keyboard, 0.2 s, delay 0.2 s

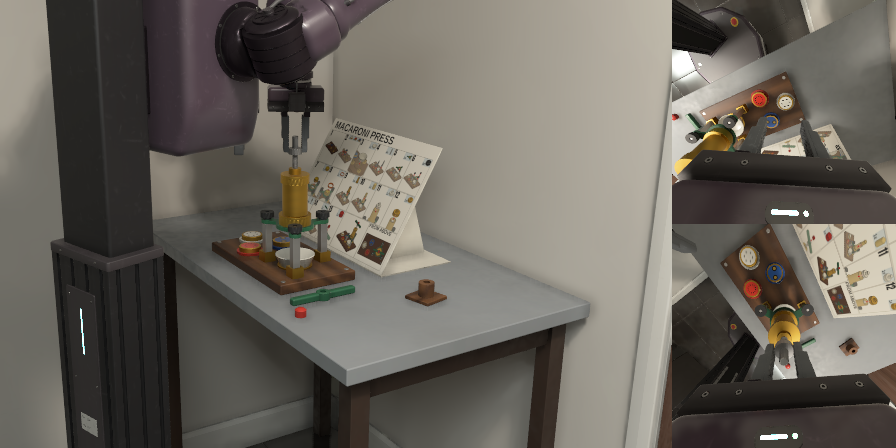R -78 351 1714, -1 100 0, 99 1 11, 26. L -208 387 1870, 0 100 -1, -7 1 100, 47. Base. Camera 630, 0 29 96, 100 -2 0

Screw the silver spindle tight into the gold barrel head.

R> z11
